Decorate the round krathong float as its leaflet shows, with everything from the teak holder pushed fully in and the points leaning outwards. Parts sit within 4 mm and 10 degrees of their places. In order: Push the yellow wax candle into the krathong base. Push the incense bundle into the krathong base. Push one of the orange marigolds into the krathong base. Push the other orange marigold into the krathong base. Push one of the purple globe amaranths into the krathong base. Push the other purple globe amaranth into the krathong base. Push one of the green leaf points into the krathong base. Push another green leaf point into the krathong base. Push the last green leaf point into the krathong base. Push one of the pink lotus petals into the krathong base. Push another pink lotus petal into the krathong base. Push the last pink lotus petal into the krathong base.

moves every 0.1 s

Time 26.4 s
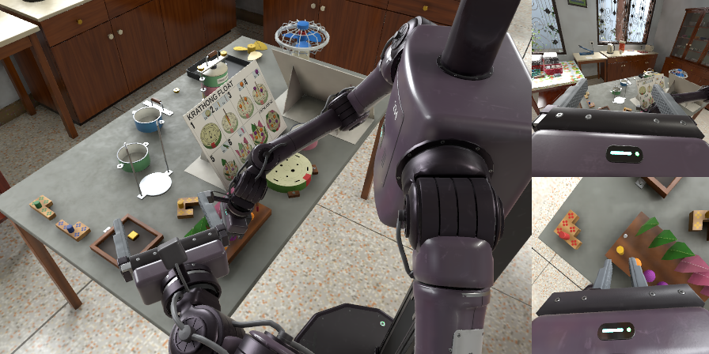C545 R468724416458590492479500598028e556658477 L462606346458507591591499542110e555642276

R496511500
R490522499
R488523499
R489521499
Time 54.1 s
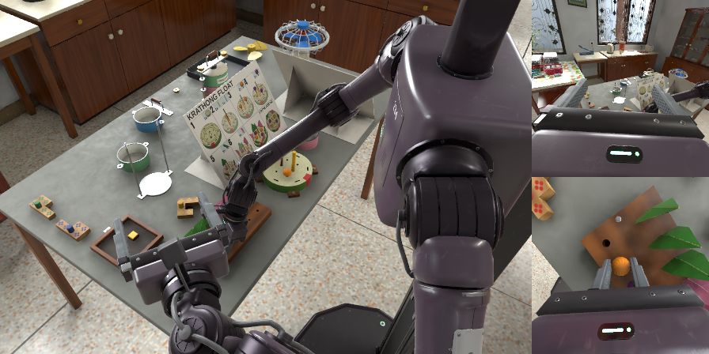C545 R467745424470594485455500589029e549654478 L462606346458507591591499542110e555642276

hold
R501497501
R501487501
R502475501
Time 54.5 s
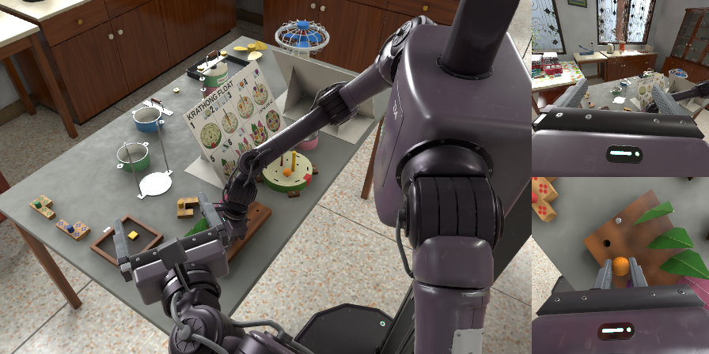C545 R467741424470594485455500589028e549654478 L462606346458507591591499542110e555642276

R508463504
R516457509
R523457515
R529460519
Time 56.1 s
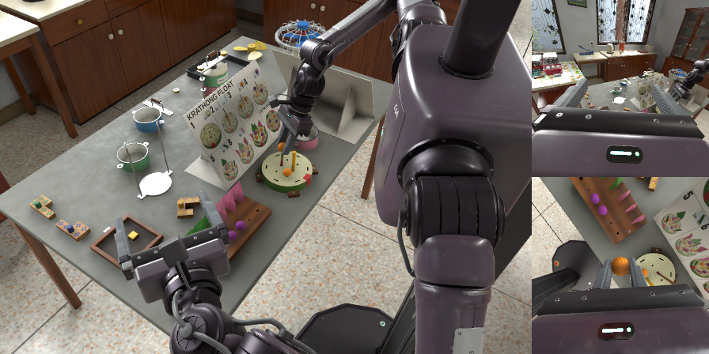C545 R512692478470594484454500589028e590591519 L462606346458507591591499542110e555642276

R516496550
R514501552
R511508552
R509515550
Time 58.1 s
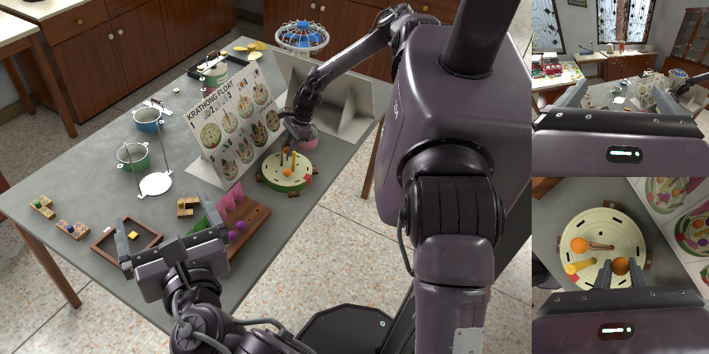C545 R518736521470594484455500589028e589616516 L462606346458507591591499542110e555642276

R501502499
R501504499
R501505499
R501507499
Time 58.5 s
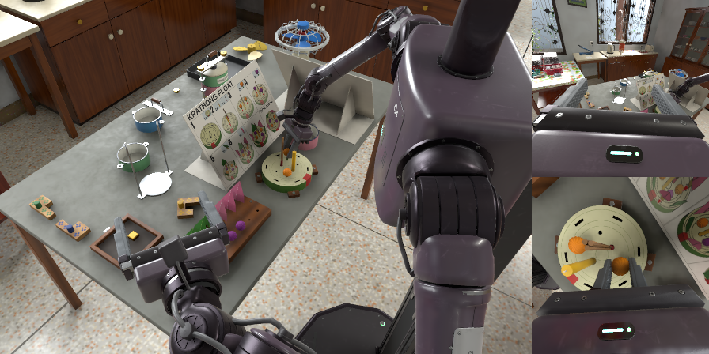C545 R518738521470594484454500589028e589617516 L462606346458507591591499542110e555642276

R501509500
R501510500
R501510499
hold
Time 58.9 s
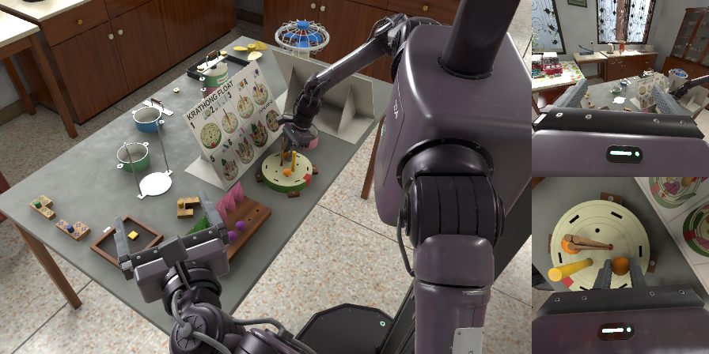C545 R518742521470594484455500589028e588622514 L462606346458507591591499542110e555642276

R501501499
R501501500
hold
R501501500500500500511
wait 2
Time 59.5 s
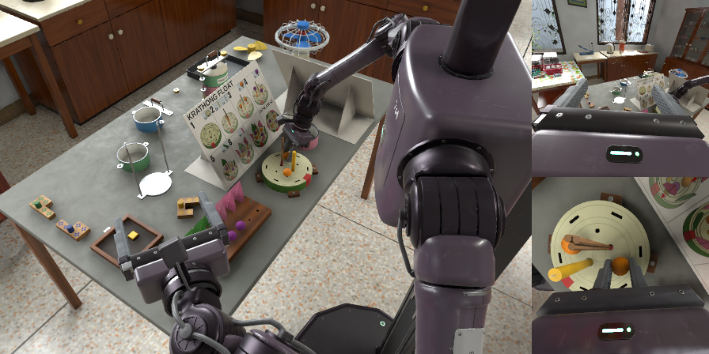C545 R518742521469594484455500589028e588622514 L462606346458507591591499542110e555642276

hold
hold
hold
R502497499
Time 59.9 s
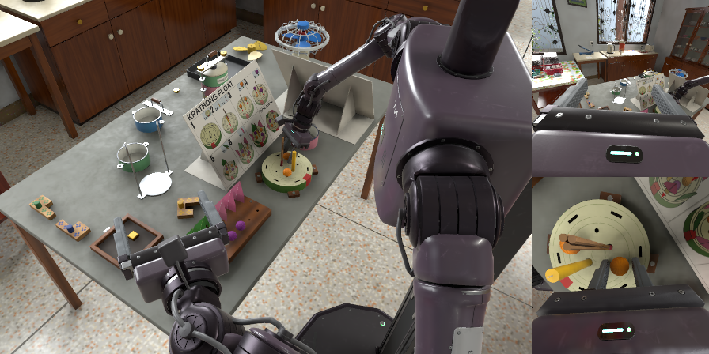C545 R518743521470594484455500589039e588622514 L462606346458507591591499542110e555642276

R504489501
R507478504
R511465504
R512455503
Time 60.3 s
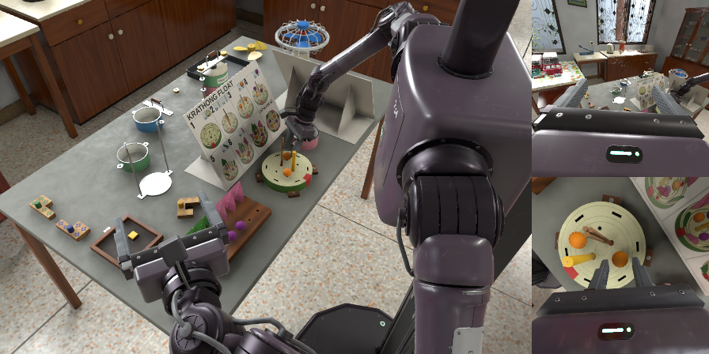C545 R521734523469594485455500589039e590612517 L462606346458507591591499542110e555642276

R510450496500500499500
R506450487
R498456475500500499500
R491464465
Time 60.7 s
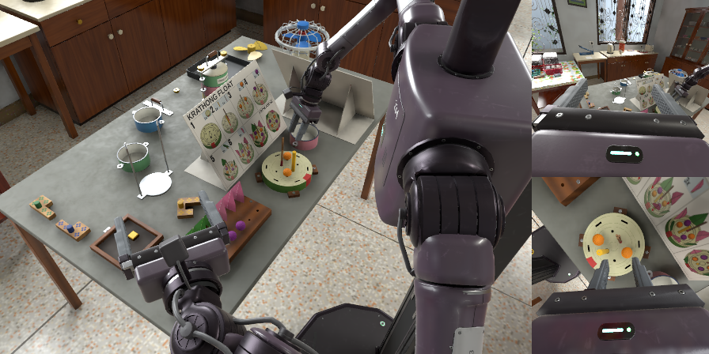C545 R523713517471594485455500589039e589587519 L462606346458507591591499542110e555642276

R484475458
R480486455500499499500
R477496453
R475502453500500499500
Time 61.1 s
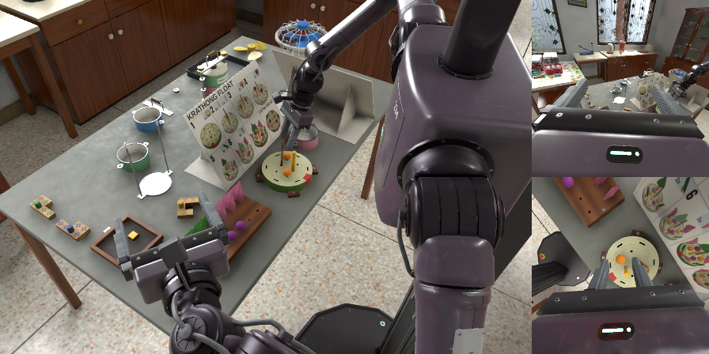C545 R515706500472595485454500589039e589590519 L462606346458507591591499542110e555642276

R475507454
R475510454
R475513455501500499500e483565485
R475516455
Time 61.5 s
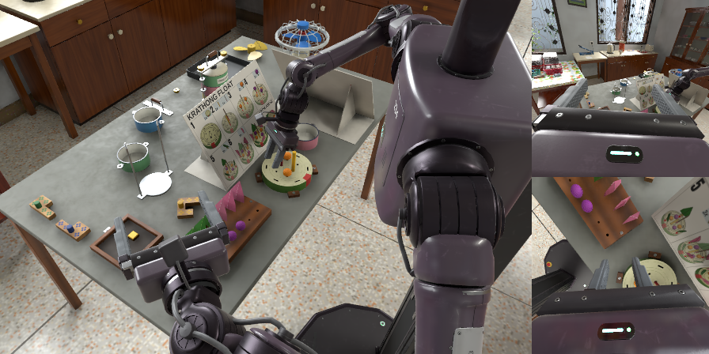C545 R502711478473595485455501589039e586619515 L462606346458507591591499542110e555642276

R475518455
R476520457
R476521458501500499500
R476523459
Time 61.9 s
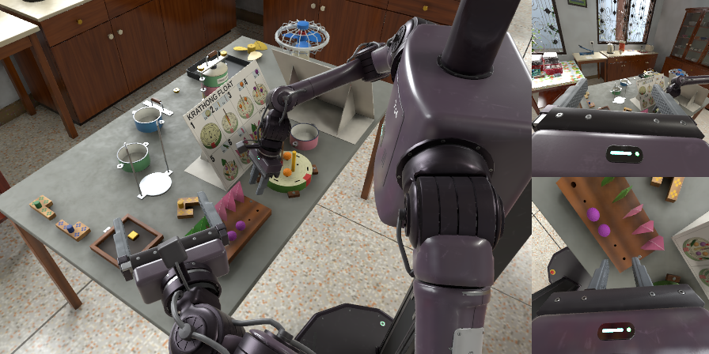C545 R490720458474596486454501589039e573640504 L462606346458507591591499542110e555642276

R477524460
R478526461
R478527464500500500500
R481527470
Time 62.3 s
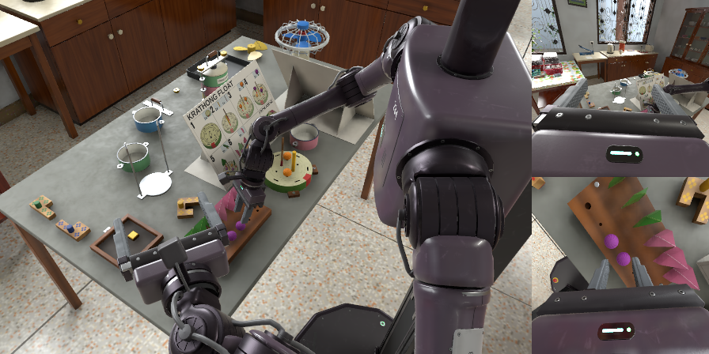C545 R480732441475596487454501589039e561650491 L462606346458507591591499542110e555642276

R486526479500500500500
R490524488
R494520495
R497516498
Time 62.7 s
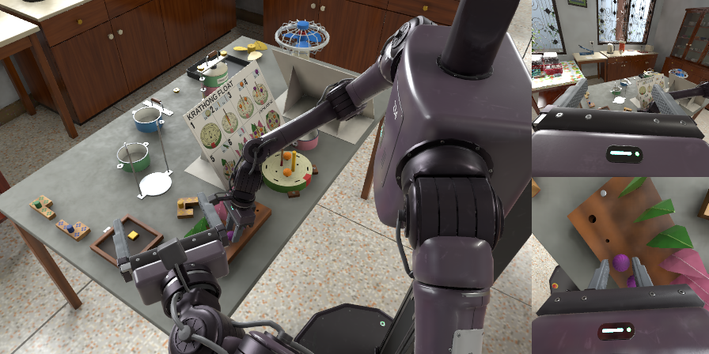C545 R474742434476596487454501589039e555654483 L462606346458507591591499542110e555642276

R499509500
R501502500500500500500
hold
hold
R501499501500500500461
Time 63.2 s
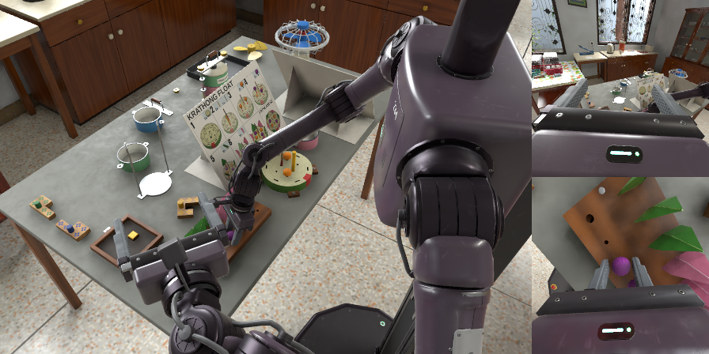C545 R474745434476596487454501589039e554654482 L462606346458507591591499542110e555642276

hold
hold
hold
hold
hold
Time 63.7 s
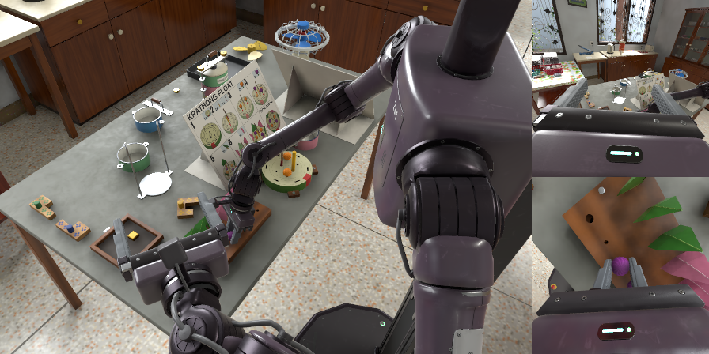C545 R474745434476596487454501589028e554654482 L462606346458507591591499542110e555642276

R501497501
R501488501
R501476502e503499504
R504465506500502500500
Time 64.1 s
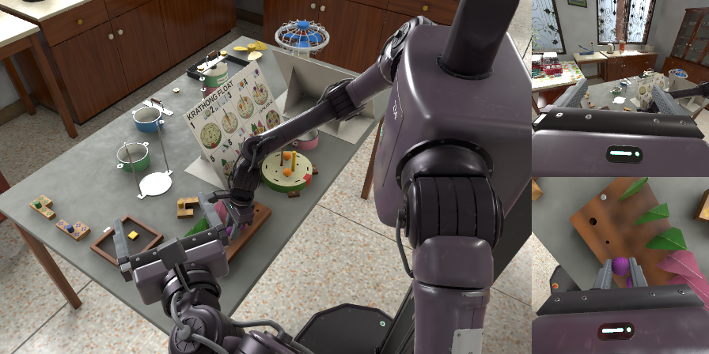C545 R474737434476596487455501589028e555654483 L462606346458507591591499542110e555642276

R509459512500503500500
R515460522500503500500
R520465530500503500500
R523470534500503499500
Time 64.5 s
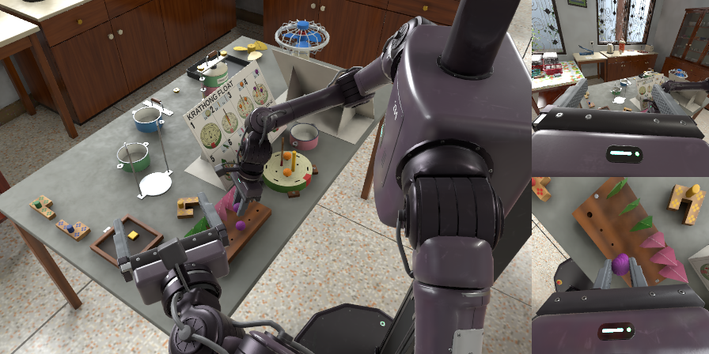C545 R481721444474596488459500591028e561650492 L462606346458507591591499542110e555642276

R525474537500503499500
R526477539500503499500
R527479540500503500500
R527482540500503500500e531472525
